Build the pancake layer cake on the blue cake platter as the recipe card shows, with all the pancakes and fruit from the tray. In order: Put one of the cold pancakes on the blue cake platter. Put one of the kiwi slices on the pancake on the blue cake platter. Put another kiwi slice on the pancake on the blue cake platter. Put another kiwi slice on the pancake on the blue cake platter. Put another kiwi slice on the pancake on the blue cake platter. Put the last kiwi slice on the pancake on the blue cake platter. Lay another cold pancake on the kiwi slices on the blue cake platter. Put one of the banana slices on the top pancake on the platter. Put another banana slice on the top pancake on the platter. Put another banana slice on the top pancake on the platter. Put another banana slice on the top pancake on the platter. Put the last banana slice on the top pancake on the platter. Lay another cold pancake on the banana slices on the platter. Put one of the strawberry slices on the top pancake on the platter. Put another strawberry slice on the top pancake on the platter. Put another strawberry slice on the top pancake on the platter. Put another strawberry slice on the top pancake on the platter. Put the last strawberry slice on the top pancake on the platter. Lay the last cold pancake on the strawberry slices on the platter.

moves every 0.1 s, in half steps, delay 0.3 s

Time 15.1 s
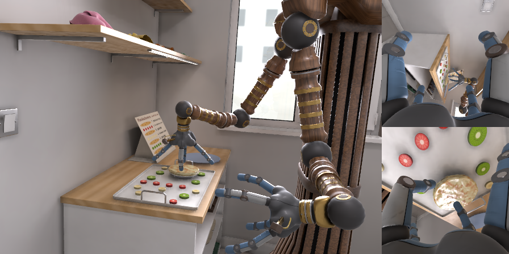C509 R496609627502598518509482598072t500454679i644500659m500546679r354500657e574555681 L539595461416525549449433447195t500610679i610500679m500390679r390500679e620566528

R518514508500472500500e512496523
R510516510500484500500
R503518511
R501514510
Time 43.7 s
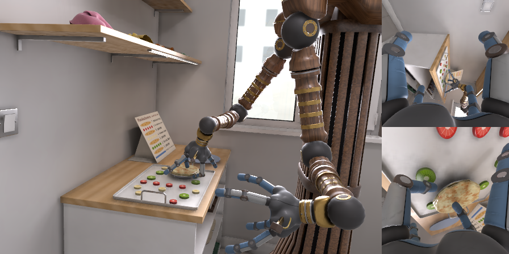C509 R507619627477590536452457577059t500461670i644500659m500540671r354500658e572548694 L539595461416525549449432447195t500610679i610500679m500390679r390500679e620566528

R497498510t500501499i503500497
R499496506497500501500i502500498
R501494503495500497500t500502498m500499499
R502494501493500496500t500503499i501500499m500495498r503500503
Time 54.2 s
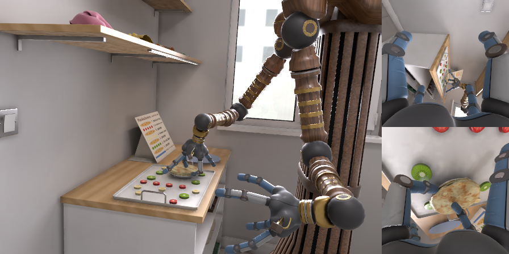C509 R505618630482594529450466580052t500465667i641500662m500536667r354500657e573547698 L539595461416525549449433447195t500610679i610500679m500390679r390500679e620566528

R498498508490500494500t500502499m500496499e504494514
R499498506491500495500m500495500
R498500508491500495500t500501500m500496500
R498502508491500495500t500507500m500495500
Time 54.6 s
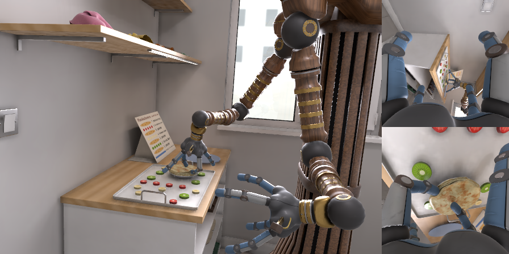C509 R505618631485596523449473582046t500467663i642500661m500533663r354500657e575547700 L539595461416525549449433447195t500610679i610500679m500390679r390500679e620566528

R499502506493500496500t500499499i504500497m500498498r501500501
R500502504495500497500t500503498i501500499m500493497r505500505
R501502503495500497500t500504500i504500496m500496500r499500500
R501502503495500497500t500504501r499500499
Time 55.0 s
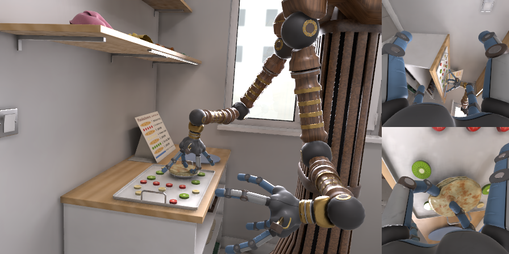C509 R504618632490598516448481583037t500470663i642500661m500527663r354500657e576546702 L539595461416525549449433447195t500610679i610500679m500390679r390500679e620566528

R502500501495500497500t500504501m500498502
Rt500504500
R502500501498500499500t500502499i499500501m500497499r498500498
Rt500502500i501500500m500500499r497500497
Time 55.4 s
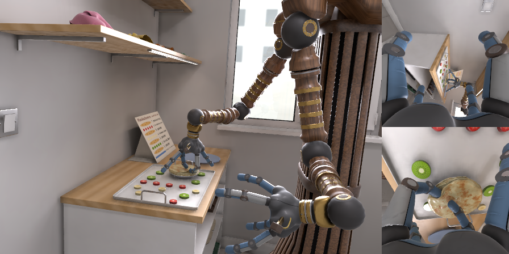C509 R504619632492599512447486584028t500475663i645500658m500522662r355500659e577546703 L539595461416525549449433447195t500610679i610500679m500390679r390500679e620566528

Rr495500496
Rm500501501
R503498499498500499500t500501500i499500501m500501501r497500497
R503500499495500497500t500502499i499500501m500497499r501500500
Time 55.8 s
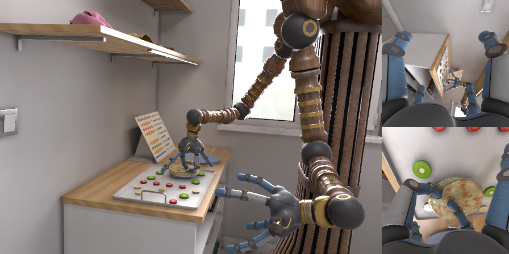C509 R504619632494599510447488584023t500477662i646500658m500520663r358500661e578546703 L539595461416525549449433447195t500610679i610500679m500390679r390500679e620566528

R502502501493500496500t500502500i501500499m500498500r500500499
R503502499495500497500t500505500m500495500r499500499
R504502500497500498500m500496501
R505500499t500505500m500495500
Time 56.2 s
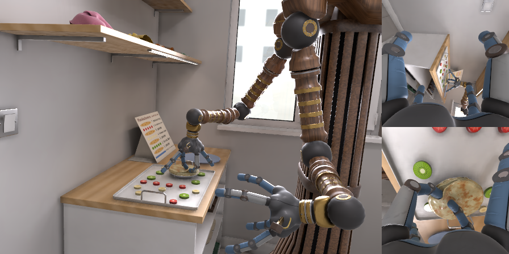C509 R504619632495599509447490584022t500479663i645500658m500521663r355500658e578546703 L539595461416525549449433447195t500610679i610500679m500390679r390500679e620566528

R504500498498500499500t500505500m500495500
R505500496498500499500t500505500m500495499
R504500498498500499500t500505500m500495500
Rt500505500m500495500
